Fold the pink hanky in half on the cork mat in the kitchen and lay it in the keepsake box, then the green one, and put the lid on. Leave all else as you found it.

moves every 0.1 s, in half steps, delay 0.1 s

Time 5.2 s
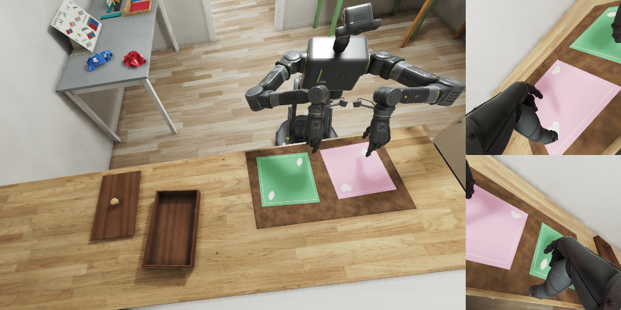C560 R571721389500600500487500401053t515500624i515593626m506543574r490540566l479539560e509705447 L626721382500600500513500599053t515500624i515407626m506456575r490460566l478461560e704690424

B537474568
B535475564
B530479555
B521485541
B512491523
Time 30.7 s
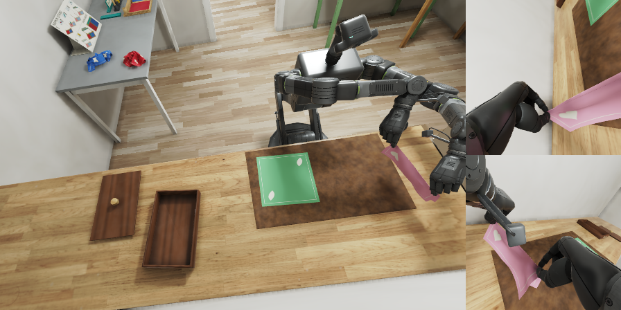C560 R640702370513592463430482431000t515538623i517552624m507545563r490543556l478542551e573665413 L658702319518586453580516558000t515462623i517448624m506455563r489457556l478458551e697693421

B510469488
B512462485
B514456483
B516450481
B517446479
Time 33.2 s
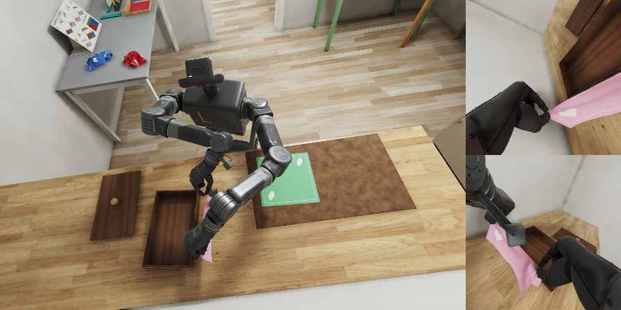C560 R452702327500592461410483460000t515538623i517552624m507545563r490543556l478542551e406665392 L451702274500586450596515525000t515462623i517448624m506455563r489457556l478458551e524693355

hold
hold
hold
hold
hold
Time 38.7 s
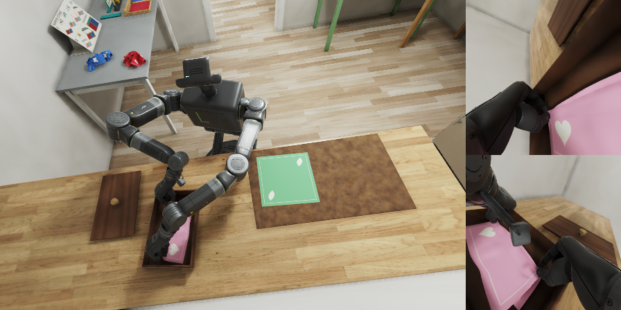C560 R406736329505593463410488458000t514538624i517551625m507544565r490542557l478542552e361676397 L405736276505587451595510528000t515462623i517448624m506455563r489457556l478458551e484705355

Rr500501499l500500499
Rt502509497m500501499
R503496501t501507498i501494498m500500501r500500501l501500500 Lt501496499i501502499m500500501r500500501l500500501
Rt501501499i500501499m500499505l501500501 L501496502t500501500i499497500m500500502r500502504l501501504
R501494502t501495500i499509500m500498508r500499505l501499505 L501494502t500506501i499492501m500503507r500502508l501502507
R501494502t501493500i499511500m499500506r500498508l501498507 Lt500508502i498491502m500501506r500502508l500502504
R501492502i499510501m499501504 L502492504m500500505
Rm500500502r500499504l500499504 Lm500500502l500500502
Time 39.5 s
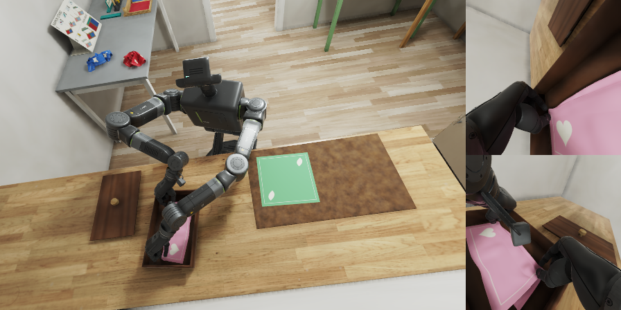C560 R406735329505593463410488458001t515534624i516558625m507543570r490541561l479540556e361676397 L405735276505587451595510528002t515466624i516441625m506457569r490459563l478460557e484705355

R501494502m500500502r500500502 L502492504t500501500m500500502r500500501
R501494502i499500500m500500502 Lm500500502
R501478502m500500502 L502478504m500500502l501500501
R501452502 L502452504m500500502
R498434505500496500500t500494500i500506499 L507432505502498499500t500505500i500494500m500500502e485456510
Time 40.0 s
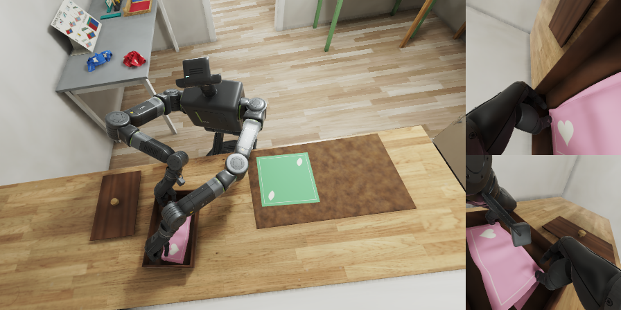C560 R406734328505593464410489458007t515531624i515563626m506544574r490541566l478539560e361675398 L405734276505587451595510528007t515469624i515438626m506457572r490460566l478460559e484704356

R497432511502492499500t500489500i500511499 L515432510504492498500t500511500i500489500l500501501
R492448518506486499500t500484500i500516500 L530448518508484498500t500516500i500484500
R487470523509480500500t500482500i500518500 L545470528513476499500t500518500i500483500
R482486526511472499500t500482500i500518500 L560486535516468500500t500518500i500482500
R480494527513470499500t500485500i500514500 L568494540517464502500t500515500i500485500
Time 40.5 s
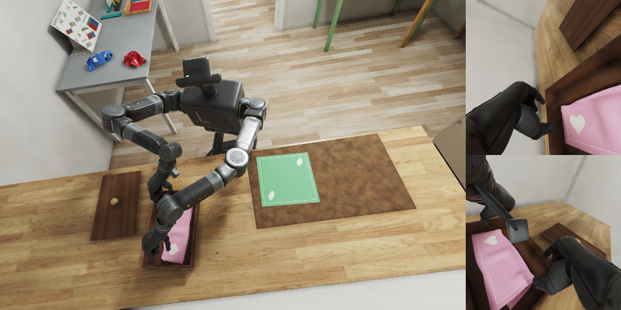C560 R404721331509594467414490450031t515515624i515579625m506544575r490541566l478539560e357670404 L410721279510589456593508537031t515485625i515421626m507457574r490460566l478461560e486695356

R481496524514468501500 L566496546518464504500
R484498520514468504500 L566496550519464506500
R485500518514470504500i500501500 L566498553519464506500
R485500515512470505500 L565498556518464508500e563490498
R488498511513470507500 L564498558518464508500e565488503
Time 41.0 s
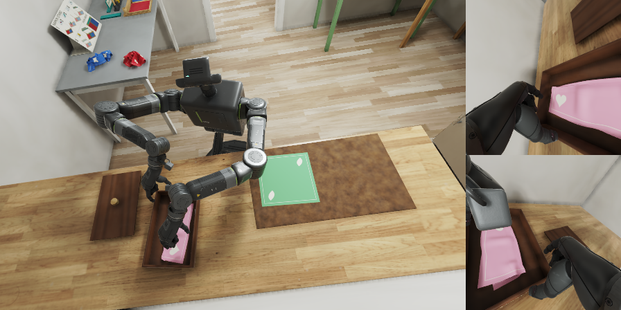C560 R400721337514597481429496429053t515500624i515593625m506544575r490541566l478539560e347672411 L426721290518595474577503563053t515500625i515407626m507457574r490460566l478461560e504693353

R489498509512468509500 L564496563517462511500
R494498506510470510500 L559498566516464512500
R496498505510470510500 L558498568514464513500
R498498501509470511500 L555498570512464514500
R500498500507468512500e499498503 L554498573511464517500
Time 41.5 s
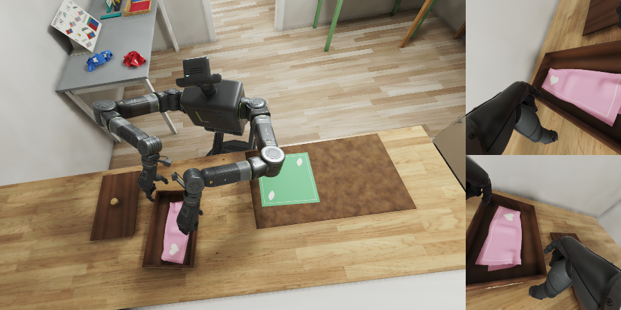C560 R397721339510599494450500414053t515500624i515593625m506544575r490541566l478539560e343674415 L440721305514599491555500584053t515500625i515407626m507457574r490460566l478461560e520692354

R505498497505468513500 L549498576510464518500
R507498496503470514500 L546500580508464518500e556502515
R508498498501478511500 L534498561506472515500e539496513
R504500500501488506500 L518498533e520496507
Le503500501
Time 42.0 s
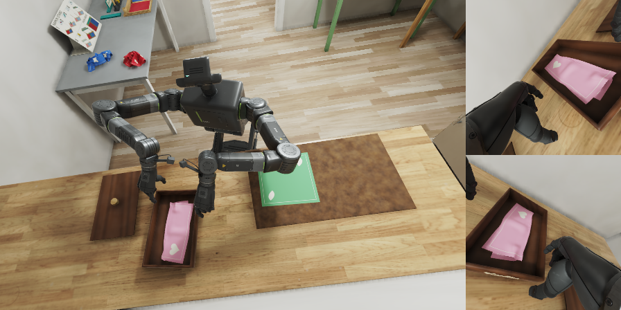C560 R398721338500600500472500404053t515500624i515593625m506544575r490541566l478539560e344674414 L451721323501600499529501596053t515500625i515407626m507457574r490460566l478461560e535692357

hold
L496498502500500500500
hold
hold
hold
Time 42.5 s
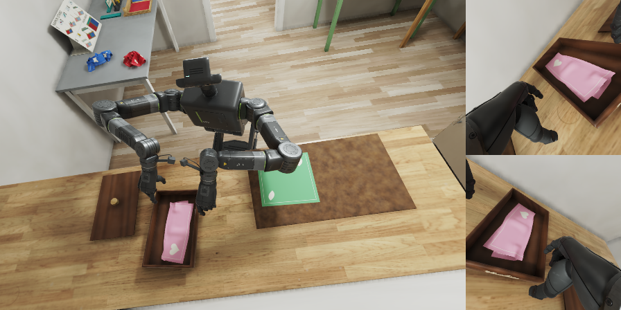C560 R398722338500600500474500403053t515500624i515593625m506544575r490541566l478539560e344674414 L452721324500600500527500596053t515500625i515407626m507457574r490460566l478461560e535692358

L501498502
B498503502
B494510507
B488521515
R509494504 B482532522
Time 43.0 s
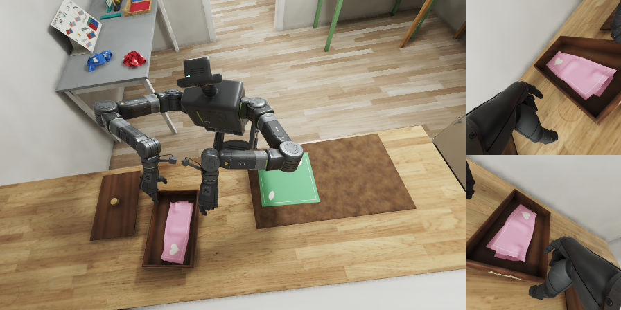C560 R401722338500600500475500403053t515500624i515593625m506544575r490541566l478539560e346674414 L455722324501600500526500597053t515500625i515407626m507457574r490460566l478461560e537692359

B476541529
B472548534
B468553539
B466557541
B464558542
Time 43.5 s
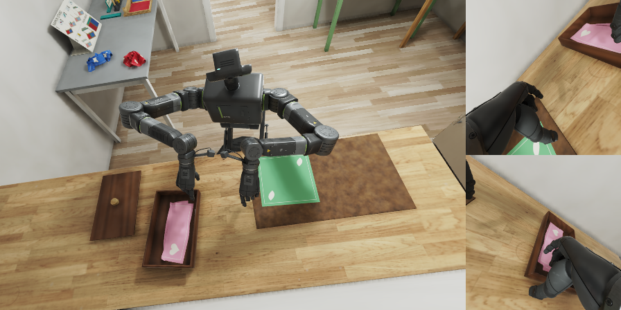C560 R443721341500600500487500401053t515500624i515593625m506544575r490541566l478539560e375673410 L498721333500600500514500599053t515500625i515407626m507457574r490460566l478461560e572692375

B464558542
B466556541
B469552538
B473546533
B477538527
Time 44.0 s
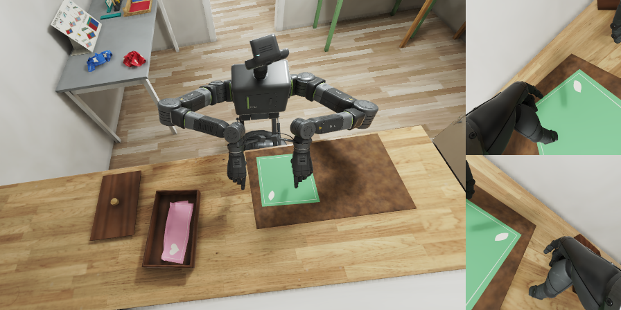C560 R493721351499600500501500400053t515500624i515593625m506544575r490541566l478539560e416674409 L549721351500600500500500600053t515500625i515407626m507457574r490460566l478461560e616692404

B483529521
B489519513
B495508506
hold
hold
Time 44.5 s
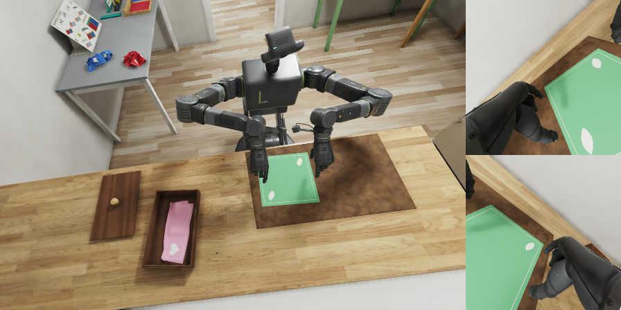C560 R511721357499600500507500400053t515500624i515593625m506544575r490541566l478539560e435674411 L567721360500600500494500600053t515500625i515407626m507457574r490460566l478461560e634692419

hold
hold
hold
hold
hold
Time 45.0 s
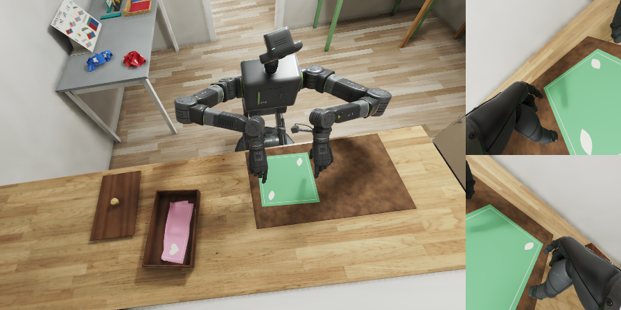C560 R511721356500600500507500400053t515500624i515593625m506544575r490541566l478539560e435674411 L566721360500600500494500600053t515500625i515407626m507457574r490460566l478461560e634692419

hold
R499532498 L499532498
R498564496500502500500 L499564494500502500500
R497582495 L500582491
R499572494 L498572492
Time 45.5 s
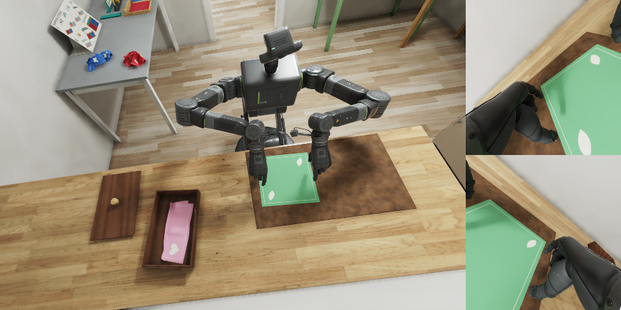C560 R510727356500600500506500400053t515500624i515593625m506544575r490541566l478539560e434676410 L566727359500600500495500600053t515500625i515407626m507457574r490460566l478461560e634695419

R499554498500500500500 L499554498
R499538503 L499538503
R499516503 L502518504
R499506503
Lt500497500i500503500
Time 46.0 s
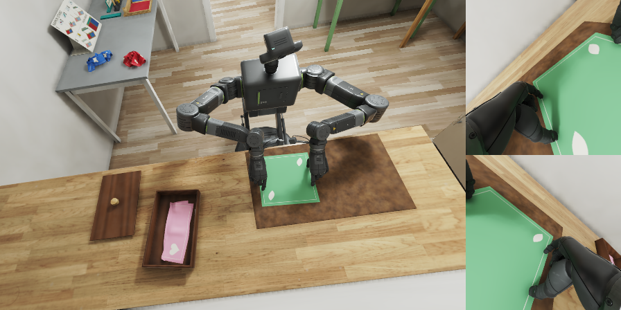C560 R510739355500600500506500400053t515500624i515593625m506544575r490541566l478539560e434682407 L566739358500600500495500600053t515499625i515406626m507457574r490460566l478461560e635702418

Lt500493501i500507501m500500498r500500498l501499498
Li500508501m500500497r500500497
Rt500505500i500494500 L498504501t500490501i500510501m500500497l501499497
R501504502 L498506501t500490500m500500497r500500497
R501506502t500506500 Lm500500497r500500497l501500498
Rt500507500i500494500 Li501507500m500500497l500500498
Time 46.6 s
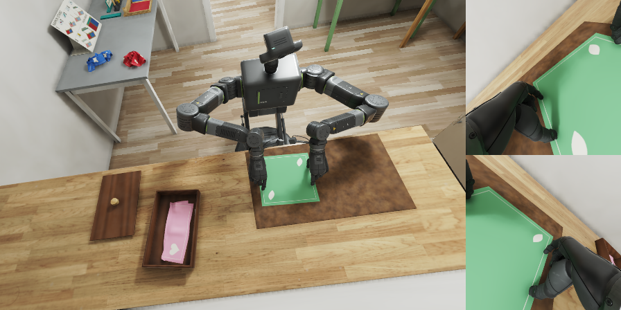C560 R510739355500600500506500400052t515501624i515591625m506544575r490541566l478539560e434682407 L566739358500600500495500600049t514497625i515410626m507457570r490460563l479460557e635702418

Ri500493500 Lt501492500i501508500m500500497r500500497l500500498
Rt500503501 Lt501491500i501509500m500500497l500500498
Ri501493501 Lt501490500m500500497r500499497l500499498
Ri501492501 Lt501490500i501509500m500500497l500499498
Rt501501500 Lt501490500m500499498r500499498l500499498
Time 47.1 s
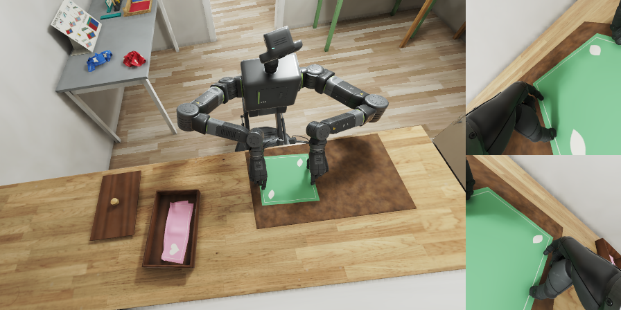C560 R510739355500600500506500400051t514500624i514588625m506544575r490541566l478539560e434682407 L566739358500600500495500600045t514494625i515413626m507457565r490460559l478460553e635702418

Ri501494500 Lt501490500i501509500r500499498
Rt501501500 Lt501490500i501509500m500499499l500499499
Ri500495500 Lt501490500m500499499r500499499
Ri500494500 Lt501490499i500509499r500498499
Lt501490499
Lt501489499i500509499
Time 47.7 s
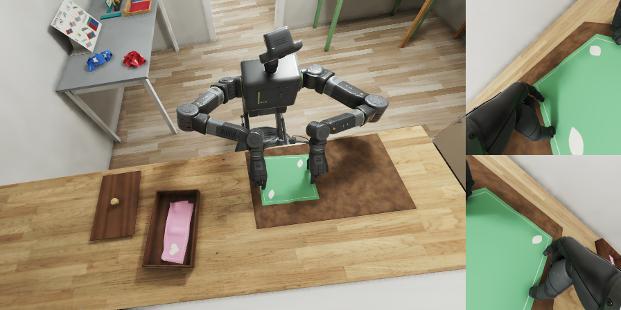C560 R510739355500600499506499400051t514500624i515587625m506544575r490541566l478539560e434682407 L566739358500600500495500600038t514489624i515419625m507455563r490457556l478458551e635702418

Lt501488499i501509499
Lt501488499i501509499
Lt501488499i501509499
Ri501494500 Lt501488499i500506500
R499504503 Lt501487499i500505500
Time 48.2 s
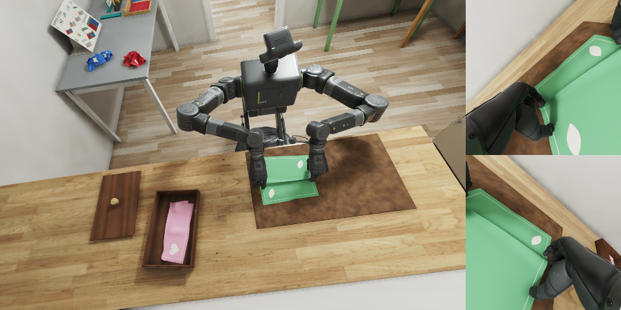C560 R510739355500600499506499400050t514500624i514586625m506544575r490541566l478539560e434682407 L565739359500600500495500600027t514484624i516430624m507455563r490457555l478458551e635702418

Ri501494500
R499504503 Lt501489499i500505500
Lt501489498
Lt501491499i501506499
Ri500494500 Lt501494499i501506499
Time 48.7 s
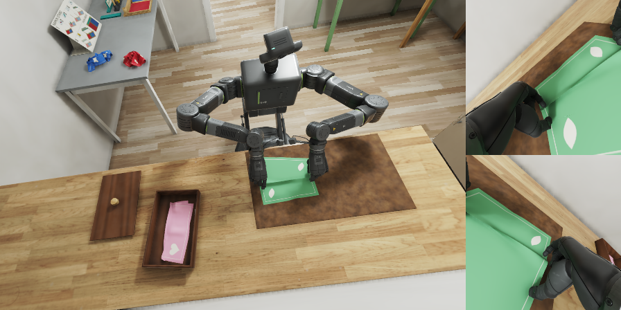C560 R510739355500600499506499400050t515499624i515584625m506544575r490541566l478539560e434682407 L565739358500600500495500600011t515471623i516434624m507455563r490457555l478458551e635702418

Lt500496500i501506499
Rt500503501i500498501 Lt500497500i500506499
Rt501508501i501493500m500500499r500500499l501500499 Lt500497500i501507499
Rt501513501i501489500m500500497r500500497l501500497 Lt500497500i501507499
Ri501488499 Li501508499
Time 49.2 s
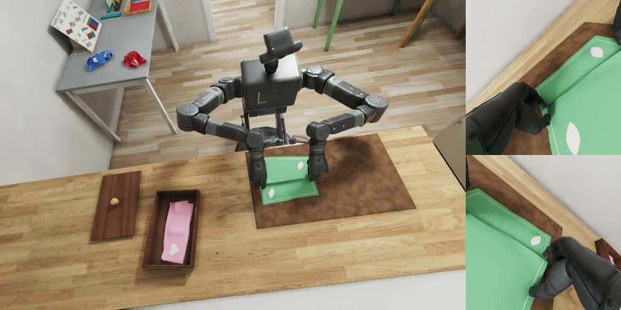C560 R510739355500600499506499400048t515500624i515583625m506544574r490541566l479539559e434682407 L566739358500600499495501600005t516465622i516436624m507455563r490457555l478458551e635702418

Rt501512500m500500497r500500497l501500497 Lt500497499
Rt501512500i501492499m500500497r500500497l501500497 Li501508498
Rt501513500i501494500m500500497 Lt500497500
Ri500494500m500500497r500500497l500500498
Rt501513499i500495499m500500497l500500498 Lt500499500i500505499
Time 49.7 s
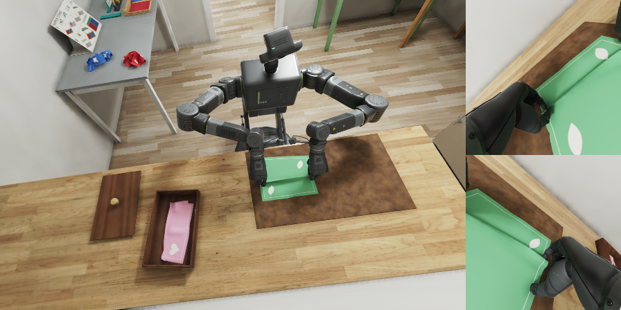C560 R510739355500600500506500400036t515507625i516571625m506544569r490540561l479539555e434682407 L566739358500600499495501600000t516461622i517441624m507455562r490457555l478458551e635702418

Rt501513499i500494499m500500497r500501497l500500498 Lt500499500i500505499
Rt501513499i501495499m500500497l500501498 Lt500499500i501506499
Rt501514499i500496500m500500497r500501498 Lt500498500i501506499
Rt501514499i500496500
Rt501514499i500496500m500501498r499501499l500501499 Lt500498499i501506498
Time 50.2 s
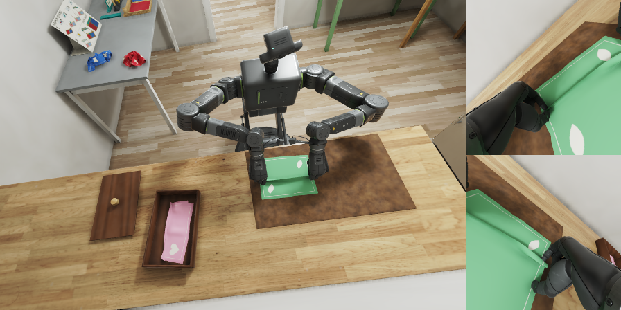C560 R510739355500600501506501400028t515511624i516564624m506544564r490541557l479540552e434682407 L566739358500600499495501600000t516459622i516442624m507455562r490457555l478458551e635702418

Rt501514499i500496499 Li501507498
Rt501514499i500496499r500501499l500501499
Rt501514499r500501499
Ri500498500
Rt501513499i500498500
Rt501513498i500497500
Rt501514498
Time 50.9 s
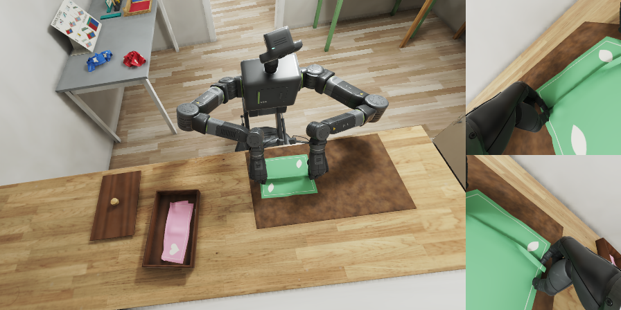C560 R510739355500600501506501400020t515516624i516558623m506545563r490543556l478542551e434682407 L566739358500600499495501600000t516458621i517444624m507455562r490457555l478458551e635702418

Ri500497499
Rt501512498i500497499
hold
Rt501511499
Ri500499500
Ri500499500
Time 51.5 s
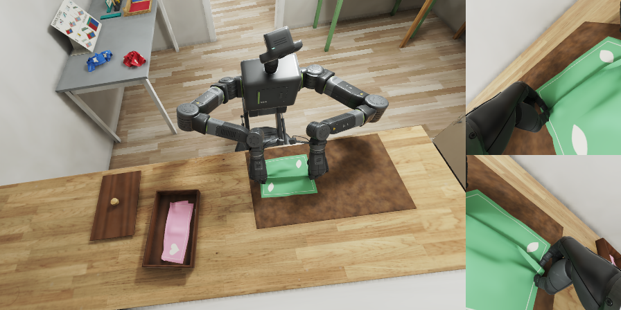C560 R510739355500600501506501400012t515523624i517554622m506545563r490543556l478542551e434682407 L566739358500600499495501600000t516459622i517444624m507455562r490457555l478458551e635702418

Rt501510498i500498500
Rt501511498i500497500
hold
Ri500498500
Rt501510499i500498500
Rt501510498
Ri500498499
Rt501511498i500497499
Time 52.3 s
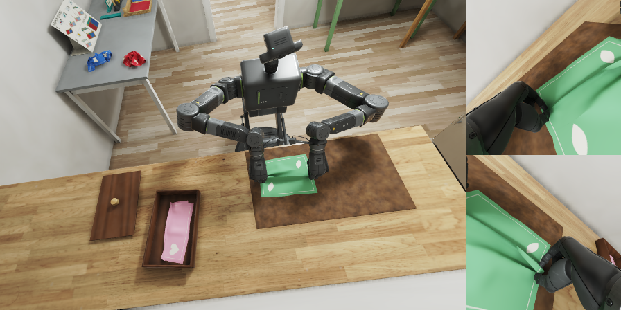C560 R510739355500600501506501400006t515527624i517551623m506545563r490543556l478542551e434682407 L566739358500600499495501600000t516459622i517444624m507455562r490457555l478458551e635702418

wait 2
Ri500498500
Rt501508498
hold
Rt501509498i500498500
hold
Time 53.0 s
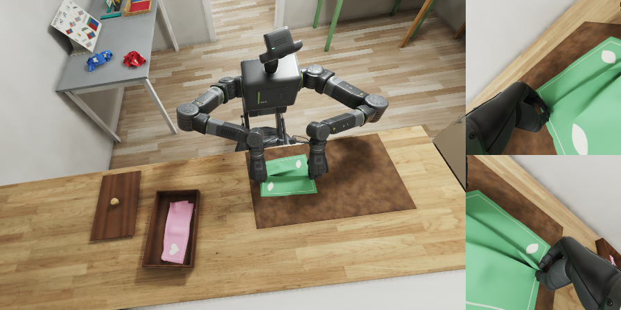C560 R510739355500600500506500400000t515532623i518547622m506545563r490543556l478542551e434682407 L566739358500600499495501600000t516459622i517444624m507455562r490457555l478458551e635702418

hold
Rt501508498i501498499
Rt501509498
hold
Ri500497499
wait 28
R497502499 L497488504t500501501i500502500m500500501r500500501e497488499
R497500499 L497476504t499512503i499491502m500500504r500502504l500500502e498480501
R497498499 L494470506t499525503i498478502m500501508r500502507l501503505
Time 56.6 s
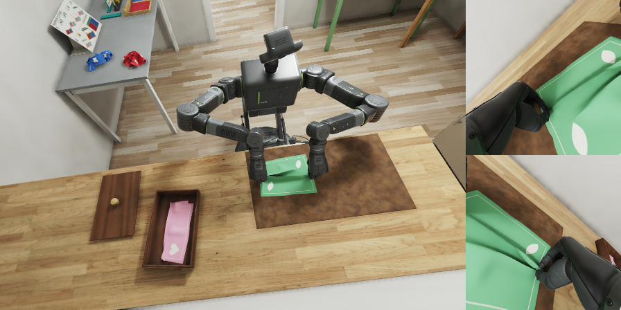C560 R510739355500600500506500400000t515533624i518547623m506545563r490543556l478542551e434682407 L566738358500600500495500600000t516459622i517446624m507455563r490457556l478458551e635702418

R498496501499500498500 L492478507501500502500t499527502i498476501r500502508l501503507
L489486509499500503500i499483500
R499496503500500496500 L489490509499500503500m500500505r500501503l500500504
L487494509499500503500r500500502
R499496503500500496500 L487494509
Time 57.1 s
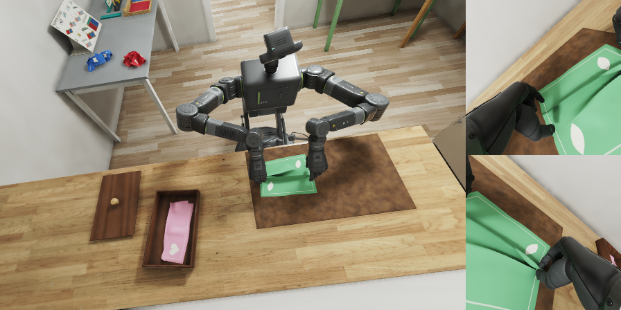C560 R510739355501600500506500400000t515533624i518547623m506545563r490543556l478542551e434682407 L563734359499600500495500600035t515487625i515419626m507456573r490460565l478461559e634699418

L487494509500500504500r500500501
R498496501 L489494509
R500496500499500498500 L489494509
R501494502 L489494509499500503500
R499496503500500496500 L488494507
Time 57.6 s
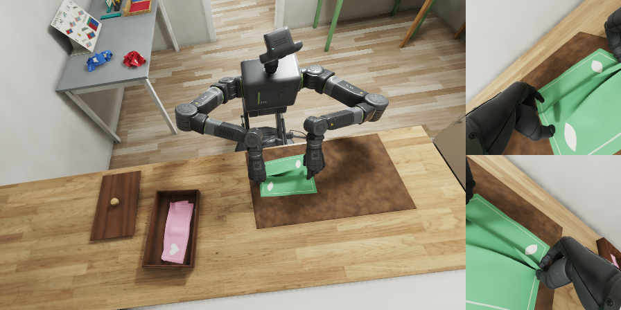C560 R510739355503600500506500400000t515534624i518547623m506545563r490543556l478542551e433682408 L561734361496600500495500600036t515488625i515419626m507456574r490460566l478461560e633699417

R499496503 L489498506499500503500
L494510506
L496522505
L499532503
L501532502
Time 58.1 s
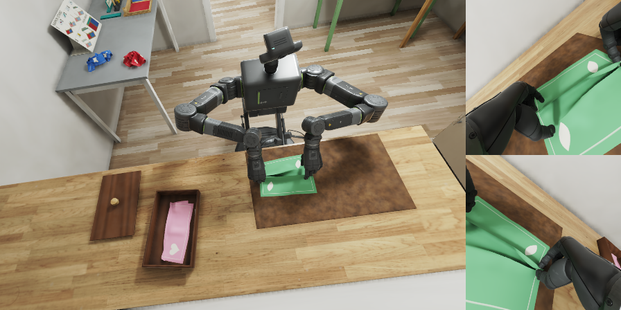C560 R510738355505600500506500400000t515534624i518547623m506545563r490543556l478542551e432683408 L558736362495600499495500600036t515488625i515419626m507456574r490460566l478461560e633700417

L501522502
hold
Rt501508498 Lt500499500
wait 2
Ri501496499 Lt500495500i500505500
Rt501508498 L499506503
hold
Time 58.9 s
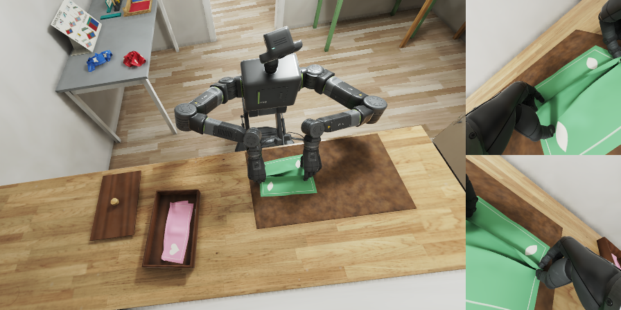C560 R510738355505600500506500400000t515534624i518548624m506545563r490543556l478542551e432683408 L558739362495600499495500600035t514488624i515420626m507456574r490460566l478461560e633702417

Rt501509498i501494498 L499506503i501505500
Lt501495500i501505500
Lt501500500i501505500
Rt501510497i500493497 Li500505500
Li500506500
hold
Ri501493498 Li501506500
Lt501496500i501505499
Lt501491499i501510498m500500498r500500498l501500498
Rt502512497i502491496 Lt502488499i502513498m500500497r500500497
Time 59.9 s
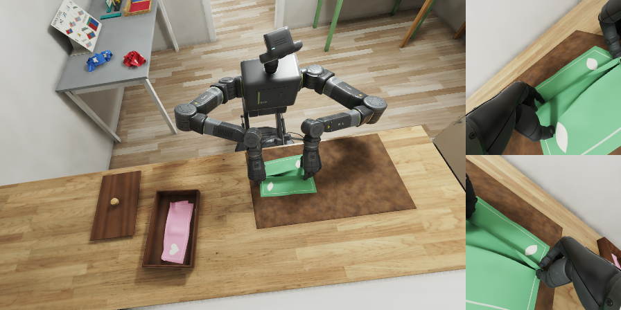C560 R510738355505600500506500400000t514535624i517548624m506545563r490543556l478542551e432683408 L558739362495600499495501600035t514489624i515423626m507456574r490460566l478461560e633702416

Lt502488499m500500497l501500497
Rt501513497 Lt502488499i501506499m500500497r500500497
Ri501490496 Lt502487499i500504499m500500497r500500497l501500497
Li500504500m500500497
Lt502487499m500500497r500500497l500500498
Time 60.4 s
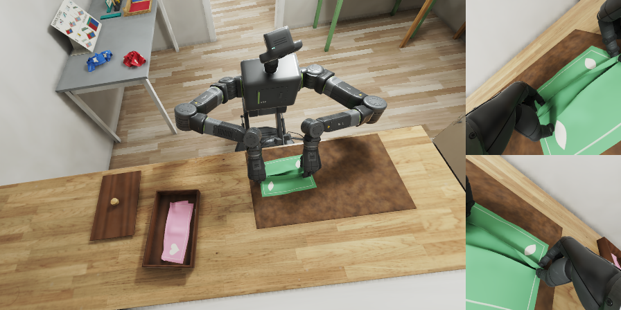C560 R510738355505600500506500400000t515536624i518549625m506545563r490543556l478542551e432683408 L558739362495600500495500600024t514485624i517437623m507456570r490460562l479461556e633702416

Li500503500m500500497l500500498
Lt502487498i500503499m500500497r499500497l500500498
Lt502486498i500503499m500500497l500499498
Lm500500497r500499498
Lt501489499i500502500m500499498l500499499
